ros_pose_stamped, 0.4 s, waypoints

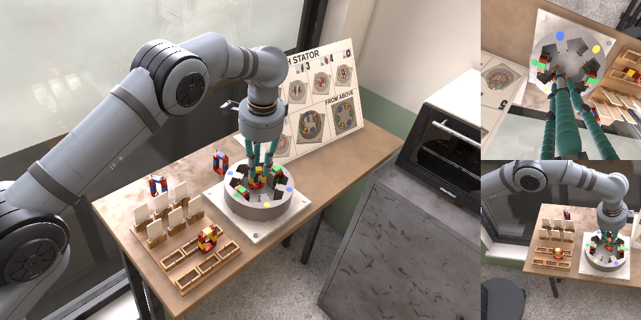R 726 -65 104, 10 0 -100, -73 -68 -7, 25. Base. Camera 125 -336 727, 65 35 -67, 52 -85 6
pose: {position: {x: 0.7265, y: -0.0651, z: 0.1039}, orientation: {x: -0.916, y: 0.399, z: -0.046, w: 0.019}}
gripper: {position: 0.0254}
base: {forward: 0.0000, left: 0.0000, turn_left: 0.000}

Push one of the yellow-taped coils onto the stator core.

pose: {position: {x: 0.7274, y: -0.0625, z: 0.0960}, orientation: {x: -0.916, y: 0.398, z: -0.049, w: 0.016}}
gripper: {position: 0.0155}
base: {forward: 0.0000, left: -0.0001, turn_left: 0.000}
